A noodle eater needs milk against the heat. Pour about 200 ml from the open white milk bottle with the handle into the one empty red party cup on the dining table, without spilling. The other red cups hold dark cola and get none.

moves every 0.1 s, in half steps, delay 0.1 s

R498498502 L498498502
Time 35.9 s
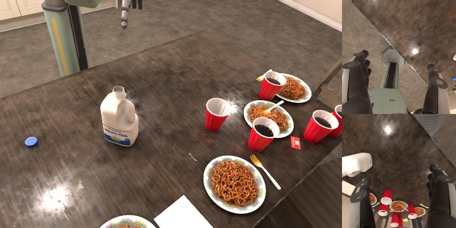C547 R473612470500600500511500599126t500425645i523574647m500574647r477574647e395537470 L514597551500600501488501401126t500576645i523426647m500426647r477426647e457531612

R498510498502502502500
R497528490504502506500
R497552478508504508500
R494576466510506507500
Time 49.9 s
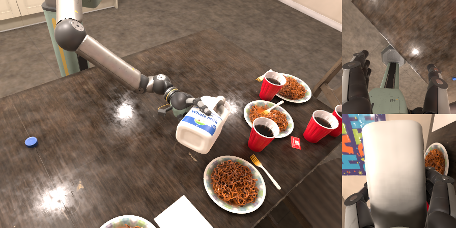C547 R539659387561498421496600495085t500444645i523546647m500546647r477547647e427618438 L514597551500600501488501401126t500576645i523426647m500426647r477426647e457531612

hold
R498492504498500500500
hold
hold
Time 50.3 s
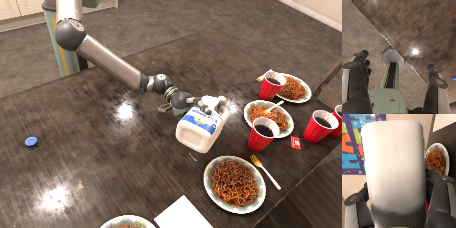C547 R539659387561498421496600493085t500444645i523547647m500546647r477547647e428618438 L514597551500600501488501401126t500576645i523426647m500426647r477426647e457531612

hold
hold
hold
R496492502
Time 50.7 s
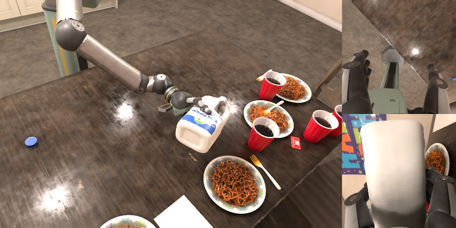C547 R539659387561497421496600493085t500444645i523547647m500546647r477547647e428618438 L514597551500600501488501401126t500576645i523426647m500426647r477426647e457531612

hold
hold
hold
hold
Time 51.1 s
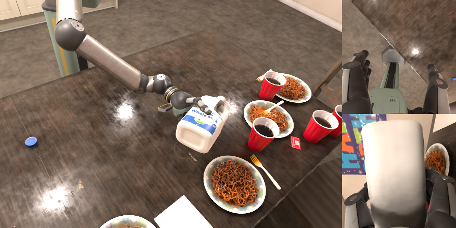C547 R539658387561497421496600493085t500444645i523547647m500546647r477547647e427618438 L514597551500600501488501401126t500576645i523426647m500426647r477426647e457531612

hold
hold
R498496504502500498500
R496504502510500493500
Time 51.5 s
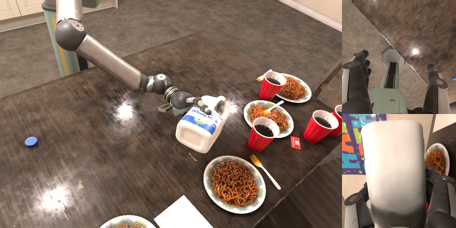C547 R539658387561497421496600494085t500444645i523547647m500546647r477547647e427618438 L514597551500600501488501401126t500576645i523426647m500426647r477426647e457531612

R496512500517500489500
R494516500521500487500
R496516502523500485500
R496512502525500485500
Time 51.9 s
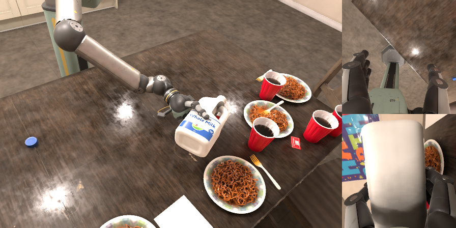C547 R539662387561502421504600506085t500444645i523547647m500546647r477547647e427618438 L514597551500600501488501401126t500576645i523426647m500426647r477426647e457531612

R498510504525500485500
R498506506523500485500
R496504508523500487500
R482492507525498485500
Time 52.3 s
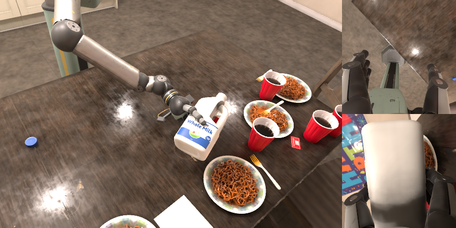C547 R539666387562509422514596522085t500444645i523547647m500546647r477547647e425618438 L514597551500600501488501401126t500576645i523426647m500426647r477426647e457531612

R464480506527496482500
R448476505529494482500
R442478507529494482500
R441480511529494484500
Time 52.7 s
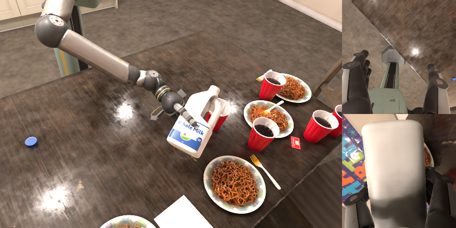C547 R531664388566518427526585545085t500444645i523547647m500546647r477547647e414614436 L514597551500600501488501401126t500576645i523426647m500426647r477426647e457531612

R437482514529494484500
R433482514529494484500
R429484516529494484500e422476506
R425486518529494484500e417482515
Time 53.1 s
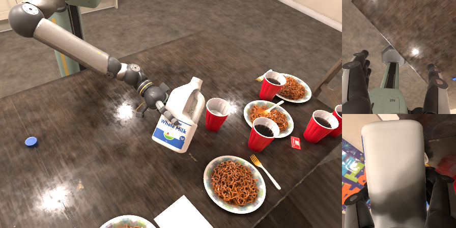C547 R518661391572525436534569565085t500444645i523547647m500546647r477547647e398607436 L514597551499600501488501401126t500576645i523426647m500426647r477426647e457531612

R423488520527494484500e419478519
R421492521527492486500
R421496521529492486500
R421496523529492486500
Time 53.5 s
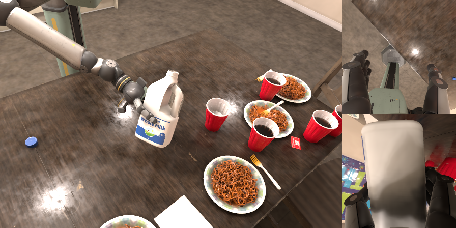C547 R503660394578529444537551578085t500444645i523546647m500546647r477547647e379601440 L514597551500600501488501401126t500576645i523426647m500426647r477426647e457531612

R421498523529492486500
R421502523529492488500
R425506522529490488500e444486535
R429510520531490488500e452494533
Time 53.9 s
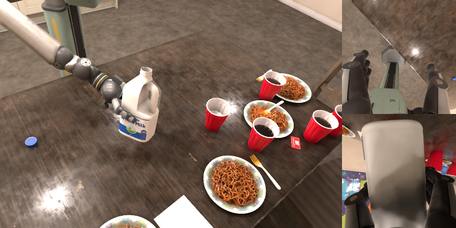C547 R485661399584533458535524590085t500444645i523546647m500546647r477547647e364595447 L514597551500600501488501401126t500576645i523426647m500426647r477426647e457531612

R433520520529490490500
R441540517524488493500
R451560515518488493500
R471562510510494495500
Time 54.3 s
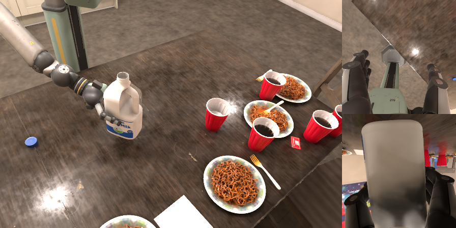C547 R473667403589534471530504595085t500444645i523546647m500546647r477547647e356595453 L514597551500600501488501401126t500576645i523426647m500426647r477426647e457531612

R490548507502498500500
R498530504
R496516502
hold
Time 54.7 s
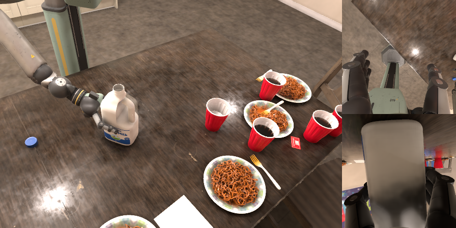C547 R469679404591534475526500596085t500444645i523546647m500546647r477547647e358599451 L514597551500600501488501401126t500576645i523426647m500426647r477426647e457531612

hold
hold
R498496502
hold
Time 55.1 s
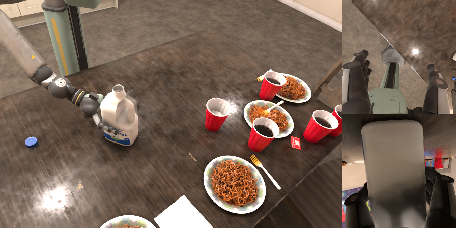C547 R469680404591534475527500596085t500444645i523546647m500546647r477547647e359600450 L514597551500600501488501401126t500576645i523426647m500426647r477426647e457531612

hold
hold
hold
R498498502t500533498i500480498m500480498r500480498
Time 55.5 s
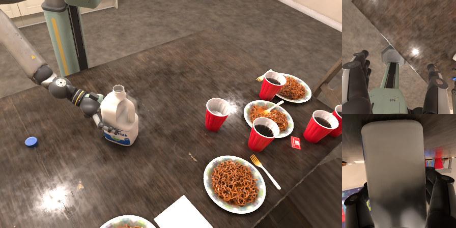C547 R469680404591535475527500596085t500444645i523546647m500546647r477547647e359600450 L514597551500600501488501401126t500576645i523426647m500426647r477426647e457531612

Rt500511501i500493500m500493500r500493500
Rt500499500i500501500m500501500r500501500
hold
Ri500501500m500501500r500501500
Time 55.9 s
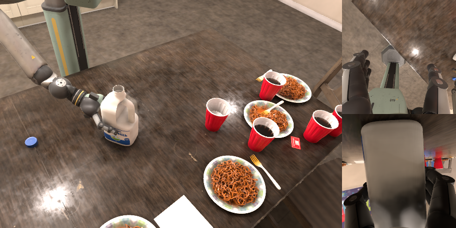C547 R469680404591534475526500596087t500442644i523547647m500547647r477547647e359600450 L514597551500600501488501401126t500576645i523426647m500426647r477426647e457531612

Rt500501500i500501500m500501500r500501500
Rt500498500i500503500m500503500r500503500
Rt500496500i500508500m500508500r500507500
Rt500493500i500510500m500511500r500510500
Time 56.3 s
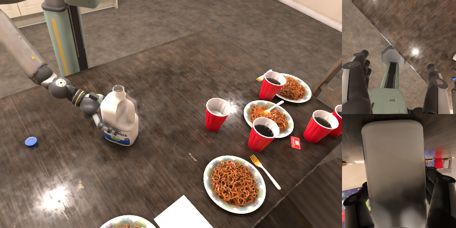C547 R469680404591534475527500596091t500441644i523550647m500550647r477550647e359600450 L514597551500600501488501401126t500576645i523426647m500426647r477426647e457531612

Rt500493501i500512500m500512500r500512500
Rt500492500i500511499m500512499r500512499
Rt500491500i500512499m500511499r500512499
Rt500493501i500510500m500510500r500511500
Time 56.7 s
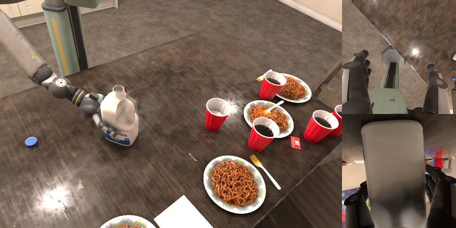C547 R469680404591534475527500596113t500433645i523563647m500563647r477563647e359600450 L514597551500600501488501401126t500576645i523426647m500426647r477426647e457531612

Rt500496501i500509500m500508500r500509500
Rt500495500m500505500
hold
hold
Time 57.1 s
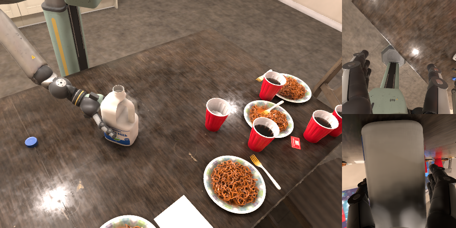C547 R469680404591534475527500596126t500427645i523573647m500573646r477574647e359600450 L514597551500600501488501401126t500576645i523426647m500426647r477426647e457531612

Rt500499500
hold
R496496504
hold
